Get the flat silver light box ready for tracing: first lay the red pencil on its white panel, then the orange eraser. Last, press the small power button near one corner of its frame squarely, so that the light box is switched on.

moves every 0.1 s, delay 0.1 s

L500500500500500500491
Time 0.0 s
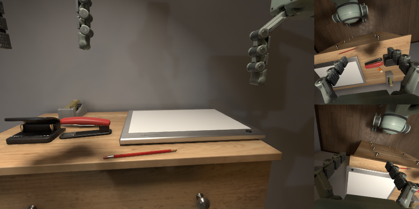C512 R556507315500600500400500491116e607476254 L453493319500600500400500491116e416463249

L503504502500496500500
L509510504500489500480e498503505
L513514505501484500500e495505510
L514516506501482499477e493507511
L515516506501482499500e494508513
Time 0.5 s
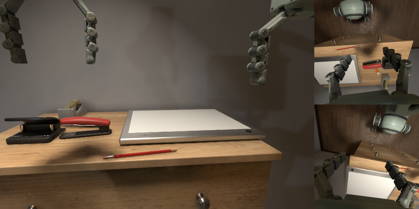C512 R556507315500600500400500491116e607476254 L457498321500600501404500473091e415464251

L515516507501482499489e494508514
L515516507501481499500e495508514
L515516506501481499483e497507513
L515517506501482499500
L515517507501482499484e502503509
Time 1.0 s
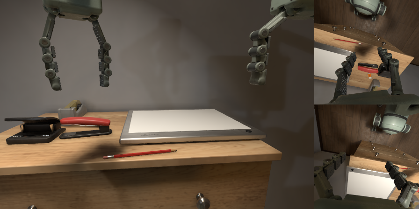C512 R556507315500600500400500491116e607476254 L465507324500600503420502440064e413468258

L515516506501482499500e502504509
L515516506501482499485e506501506
L515516506501482499500e506501506
L515516506501482499484e504504509
L514516507501481499500
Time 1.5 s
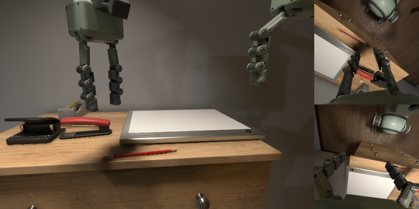C512 R556508315500600500400500491116e607476254 L474516328500600505445504416042e416469263

L514516507501481499484
L515516506501482499500e508500507
L515516506501482499490e509500507
L514516507501482499500e509502508
L515516506501482499500e507505510
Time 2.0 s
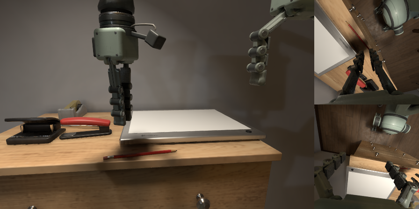C512 R556508315500600500400500491116e607476254 L482525331500600506479506402016e421469267

L515516506501482499500e510503509
L515516506501482499500
L514515506502482499500
L513514506502484499500
L509509504501489499500
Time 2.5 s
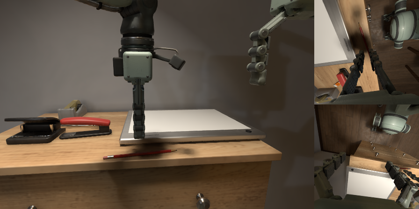C512 R556508315500600500400500491116e607476254 L490534335498600509513509401016e428470271

L503504501
hold
L500500500500500500500
hold
L500500500
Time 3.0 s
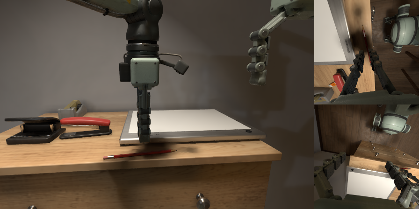C512 R556508315500600500400500491116e607476254 L492536335498600509520509403016e431470272

hold
hold
L500501500
L498508500
L495515500
L494520499
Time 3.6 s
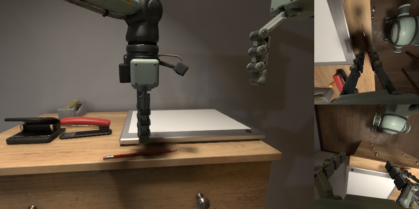C512 R556508315500600500400500491116e607476254 L491537336498600509520509402016e430470272

L495521499e496502501
L497517500
L499511500
L500505500
hold
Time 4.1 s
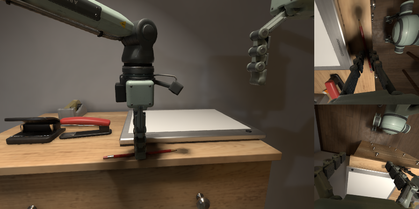C512 R556507315500600500400500491116e607476254 L489546335498600509520509402016e428471273

L500504500500500500484
hold
hold
hold
hold
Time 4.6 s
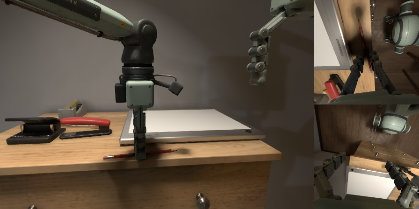C512 R556507315500600500400500491116e607476254 L489546335499600509520509402014e428471274

hold
hold
hold
hold
hold
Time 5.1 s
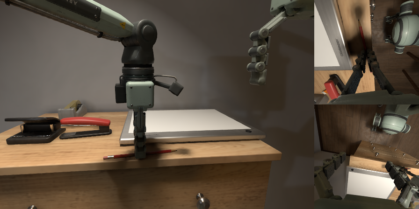C512 R556507315500600500400500491116e607476254 L489546335499600509520509402006e428471274

L500491502
L501479504500501500500
L507470514500504500500
L514471526500506501500
L521483538500506501500e535513523
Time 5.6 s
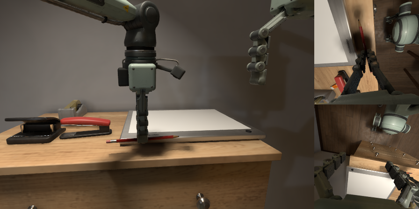C512 R556507315500600500400500491116e607476254 L492537340499600509516509402006e430472274

L525494546500506500500e542520529
L526499549500506500500
L525502547501506500500
L520511536502505500500
L513519524502503500500
